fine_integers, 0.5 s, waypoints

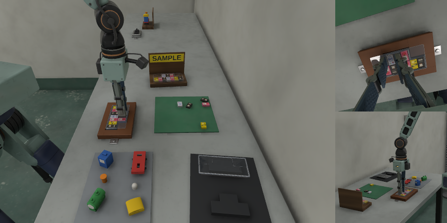R 345 222 843, 0 0 -100, 32 -95 0, 21. Camera 661 -300 1272, -24 76 -60, 95 30 0
34527,22204,84258,-30956,-5121,-11,2084

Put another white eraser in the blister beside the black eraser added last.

36447,23478,86757,-30735,-6309,-8,2124
